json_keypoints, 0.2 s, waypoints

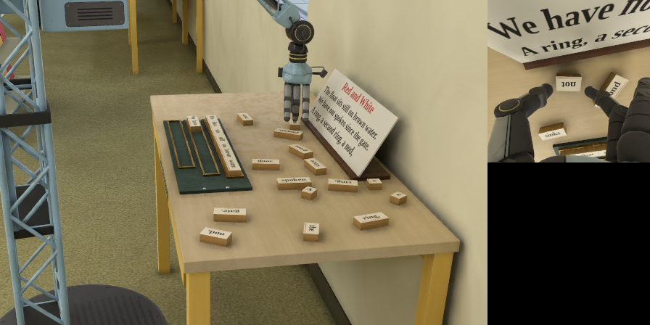R 805 242 59, -2 -3 -100, -39 -92 4, 60, tips 0 -42 176, 30 122 160, 0 41 178, -30 124 157. Base. Camera -131 -1734 754, 33 87 -38, 94 -35 2
{"arm": {"points": [807.4, 245.6, 179.1, 820.5, 278.5, 57.7, 789.7, 205.2, 60.7], "thumb": [0.0, -42.1, 176.1], "index": [30.3, 121.9, 159.6], "middle": [0.0, 40.7, 178.2], "ring": [-30.3, 124.4, 157.0]}, "base": [0.0, 0.0, 0.000]}

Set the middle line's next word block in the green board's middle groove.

{"arm": {"points": [807.6, 245.2, 178.9, 821.9, 280.7, 57.5, 788.8, 202.1, 60.6], "thumb": [0.0, -45.6, 176.1], "index": [30.3, 124.0, 157.7], "middle": [0.0, 43.6, 178.3], "ring": [-30.3, 124.5, 156.9]}, "base": [0.0, 0.0, 0.001]}
